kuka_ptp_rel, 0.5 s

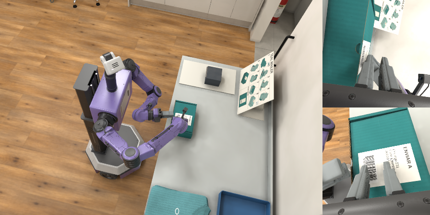R joints 114 40 73 99 -27 -64 152, 502 -18 90, -1 65 -76, 100 2 0, 29. L joints 44 1 106 119 -156 -165 42, 439 -8 105, 94 33 -8, 8 0 100, 15. Torso joints 626. Base. Camera 466 -913 1630, -6 52 -85, 97 22 7

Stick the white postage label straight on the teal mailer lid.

R: PTP_REL {A1 5.50, A2 5.51, A3 1.78, A4 -1.54, A5 7.73, A6 -11.32, A7 1.91}
R: GRIP(51.5)
L: PTP_REL {A1 0.16, A2 0.65, A3 13.07, A4 9.06, A5 4.84, A6 -1.11, A7 -14.15}
L: GRIP(52.3)
SET_torso({t1 1.1})
